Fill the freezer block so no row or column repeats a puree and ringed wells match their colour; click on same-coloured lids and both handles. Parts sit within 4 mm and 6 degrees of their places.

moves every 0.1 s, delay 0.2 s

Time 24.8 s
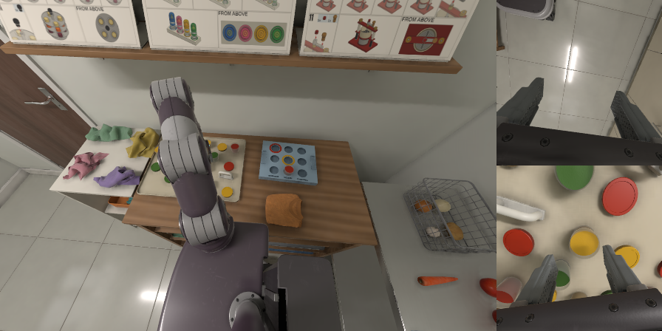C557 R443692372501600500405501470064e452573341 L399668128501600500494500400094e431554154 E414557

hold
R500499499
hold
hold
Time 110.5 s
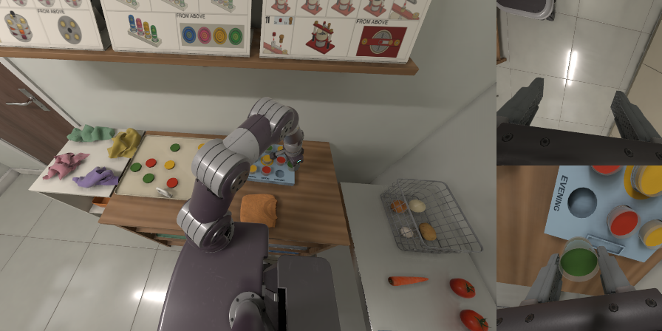C557 R551685364516598509454500589049e513575326 L398669128500600500494500400094e430555154 E414557

R483500499495485507500
R484501499495486506500
R487502499496488505500
R491503499497491503500
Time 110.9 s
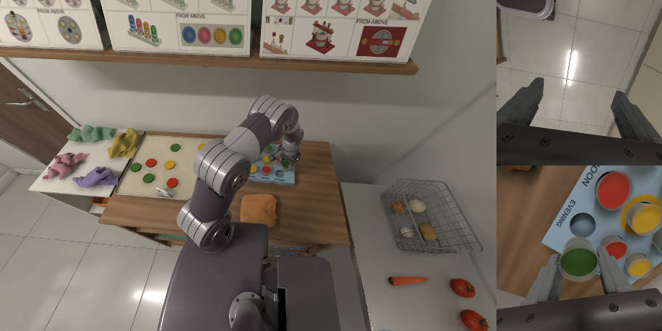C557 R545686364506600505436500577049e512575327 L398669128500600500494500400094e430555154 E414557

R494503499498494502500
R497502499
hold
R499500499
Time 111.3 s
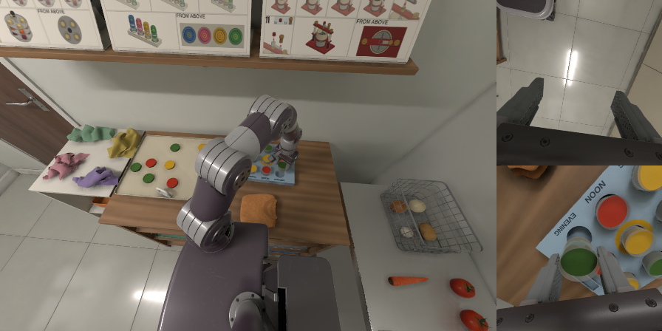C557 R541687364501600500426500567049e512577329 L398669128500600500494500400094e430555154 E414557

hold
R499500500
R499508500
R499517501
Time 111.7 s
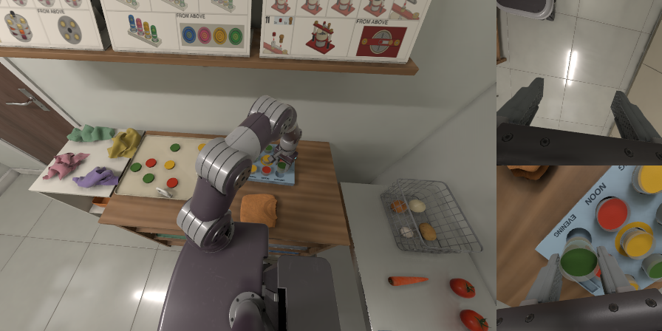C557 R541688363500600500426500567049e512577329 L398669128500600500494500400094e430555155 E414557

R500522501
R500522500
R500519499
R499516499
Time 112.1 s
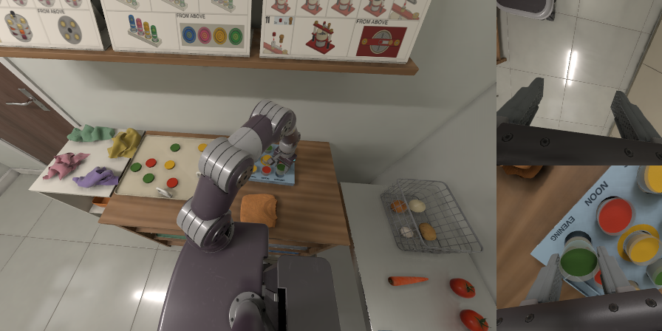C557 R541695364500600500426500567049e514584331 L398669128500600500494500400094e430555154 E414557

R499512500
R500507500
R500503500
hold
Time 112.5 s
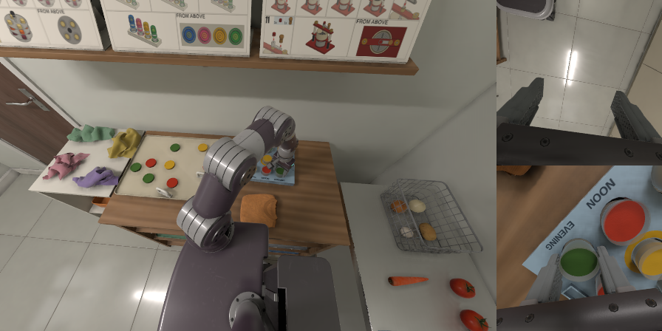C557 R541702364500600500426500567049e515588332 L398669128500600500494500400094e430555154 E414557

hold
hold
R499500499500500500510
R499500499500500500508
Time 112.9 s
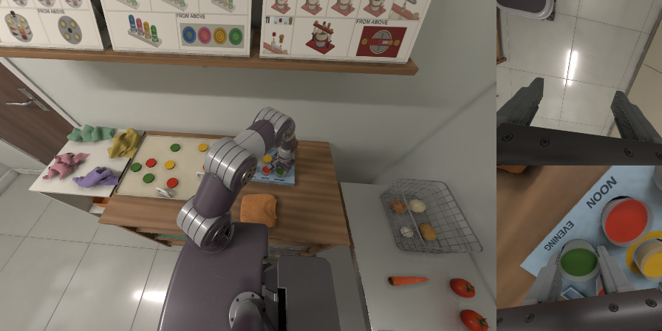C557 R541702364500600500426500567049e515588333 L398669128500600500494500400094e430555155 E414557

hold
hold
R499491500
R499477500
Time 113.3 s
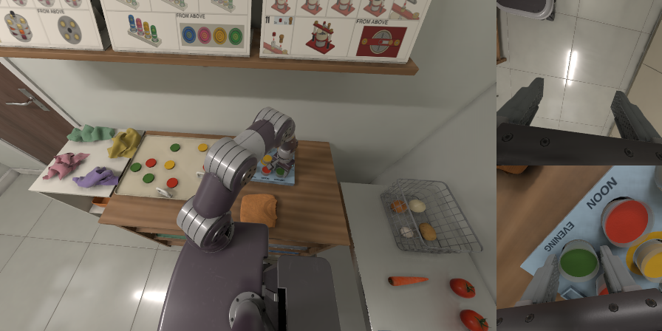C557 R541703364500600500426500567057e515588332 L398669128500600500494500400094e430555154 E414557

R488471503500496499500
R468476509501490498500
R452485514502485498511
R446493515503483499500
